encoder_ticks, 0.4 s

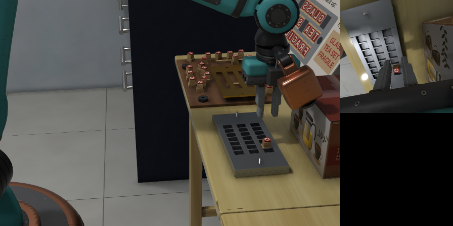R joints -1 10 101 0 69 80, 740 12 83, 0 0 -100, 98 19 0, 21. Camera 613 -1014 606, -7 88 -46, 100 7 -2
2036,2164,3199,2046,2828,2958,21

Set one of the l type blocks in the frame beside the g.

1916,2179,3160,2048,2850,3059,24
